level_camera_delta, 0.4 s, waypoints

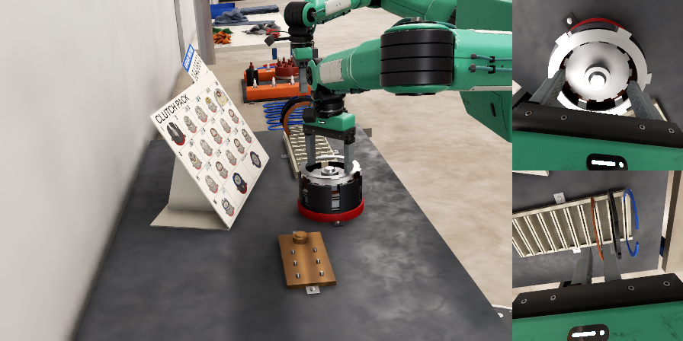R 110 408 1568, 0 100 -2, -5 2 100, 15. L 133 480 1146, 0 100 0, -74 0 67, 90. Camera 1450, -3 39 92, 100 7 0

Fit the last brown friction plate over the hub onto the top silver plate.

R500500500501500500500 L501506500500500500503
